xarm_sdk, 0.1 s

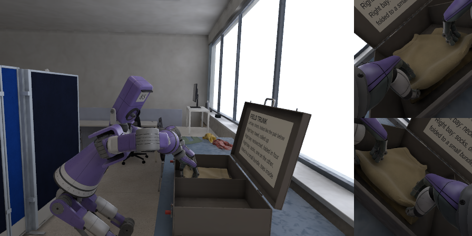R 500 -99 61, -6 1 -100, 98 18 -6, 37, tips 15 21 125, 21 73 125, 4 72 125, -12 73 121. L 506 83 61, -7 0 -100, -98 17 7, 37, tips 15 -21 124, 21 -72 125, 4 -72 125, -13 -73 122. Base. Camera 417 -1321 543, 1 99 -12, 100 -1 3
right.set_servo_cartesian([500.3, -98.5, 61.0, -176.4, -1.1, 100.5])
right.set_gripper_position(327)
right.move_thumb(15.1, 20.6, 124.6)
right.move_index(20.9, 72.8, 125.5)
right.move_middle(3.9, 72.4, 125.4)
right.move_ring(-12.3, 72.8, 121.3)
left.set_servo_cartesian([506.0, 83.5, 60.8, 175.8, -0.6, -99.7])
left.set_gripper_position(325)
left.move_thumb(14.8, -20.7, 124.3)
left.move_index(20.7, -72.5, 125.3)
left.move_middle(4.1, -72.3, 125.3)
left.move_ring(-12.5, -73.0, 121.9)
base.move(0.0, 0.0, 0.0)

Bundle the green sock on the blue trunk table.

right.set_servo_cartesian([500.8, -98.5, 67.5, -176.4, -1.0, 100.5])
right.set_gripper_position(325)
right.move_thumb(14.9, 21.1, 124.6)
right.move_index(20.9, 72.5, 125.4)
right.move_middle(3.9, 72.3, 125.5)
right.move_ring(-12.7, 72.4, 121.8)
left.set_servo_cartesian([506.1, 83.5, 67.3, 176.1, -0.6, -99.7])
left.set_gripper_position(324)
left.move_thumb(14.7, -21.1, 124.2)
left.move_index(20.7, -72.2, 125.3)
left.move_middle(4.1, -72.1, 125.3)
left.move_ring(-12.5, -73.2, 121.9)
base.move(0.0, 0.2, 0.0)
